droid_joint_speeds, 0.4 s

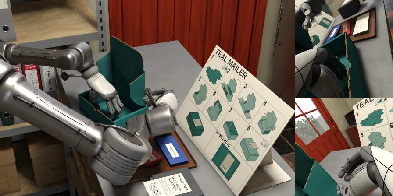R joints 33 57 -64 94 42 5 92, 666 -189 993, 6 91 -40, 100 -7 0, 14, tips 17 37 132, 25 66 134, 6 68 134, -12 69 130. L joints 38 21 -54 90 54 -58 -18, 589 -34 878, 1 -1 -100, -24 97 -1, 34, tips 15 -28 133, 25 -79 135, 6 -79 135, -12 -82 131. Torso joints 875. Base. Camera -217 -1164 1864, 56 62 -55, 74 -67 0

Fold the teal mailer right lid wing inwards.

[-0.12, 0.32, -0.01, 0.20, 0.02, 0.15, 0.01, 0.48, -0.006, -0.042, 0.002, 0.000, 0.039, 0.002, 0.000, 0.038, 0.000, 0.001, 0.038, 0.000, 0.02, 0.14, 0.07, 0.40, -0.02, -0.23, 0.24, 0.61, 0.000, 0.015, 0.003, 0.000, -0.010, 0.002, 0.000, -0.002, 0.002, 0.000, 0.000, 0.000, 0.001, 0.000, 0.000, 0.000]
